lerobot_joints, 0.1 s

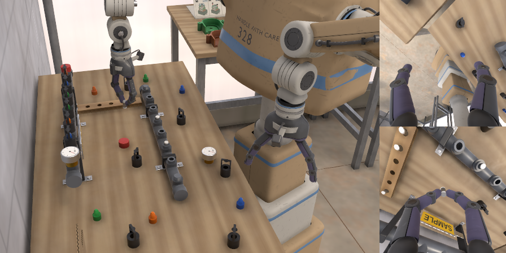R joints 106 44 -116 113 -72 4 56, 359 -310 109, 1 -1 -100, -18 98 -1, 7, tips 0 -10 146, 0 13 146. L joints 129 42 -122 135 -67 16 -61, 291 276 188, 0 0 -100, 50 -87 0, 126, tips 0 75 146, 0 -74 147. Torso joints 564. Base. Camera 938 791 840, -50 -66 -56, -80 60 1
{"right_j1.pos": 105.9, "right_j2.pos": 44.3, "right_j3.pos": -115.8, "right_j4.pos": 112.6, "right_j5.pos": -72.2, "right_j6.pos": 3.8, "right_j7.pos": 56.2, "right_grip.pos": 6, "right_thumb_x.pos": 0.0, "right_thumb_y.pos": -10.2, "right_thumb_z.pos": 145.6, "right_index_x.pos": 0.0, "right_index_y.pos": 13.4, "right_index_z.pos": 146.0, "left_j1.pos": 128.6, "left_j2.pos": 41.6, "left_j3.pos": -122.1, "left_j4.pos": 135.3, "left_j5.pos": -67.1, "left_j6.pos": 15.6, "left_j7.pos": -61.2, "left_grip.pos": 100, "left_thumb_x.pos": 0.0, "left_thumb_y.pos": 74.6, "left_thumb_z.pos": 146.0, "left_index_x.pos": 0.0, "left_index_y.pos": -74.0, "left_index_z.pos": 146.6, "t1.pos": 564.0, "forward.pos": 0.0, "left.pos": 0.0, "turn_left.pos": 0.0}

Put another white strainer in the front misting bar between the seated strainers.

{"right_j1.pos": 104.1, "right_j2.pos": 35.7, "right_j3.pos": -112.7, "right_j4.pos": 116.8, "right_j5.pos": -72.0, "right_j6.pos": 3.2, "right_j7.pos": 58.2, "right_grip.pos": 0, "right_thumb_x.pos": 0.0, "right_thumb_y.pos": 0.4, "right_thumb_z.pos": 140.8, "right_index_x.pos": 0.0, "right_index_y.pos": -1.2, "right_index_z.pos": 139.9, "left_j1.pos": 128.6, "left_j2.pos": 41.7, "left_j3.pos": -122.1, "left_j4.pos": 135.4, "left_j5.pos": -67.1, "left_j6.pos": 15.6, "left_j7.pos": -61.2, "left_grip.pos": 100, "left_thumb_x.pos": 0.0, "left_thumb_y.pos": 74.6, "left_thumb_z.pos": 146.0, "left_index_x.pos": 0.0, "left_index_y.pos": -74.0, "left_index_z.pos": 146.6, "t1.pos": 564.0, "forward.pos": 0.2, "left.pos": 0.0, "turn_left.pos": 0.0}
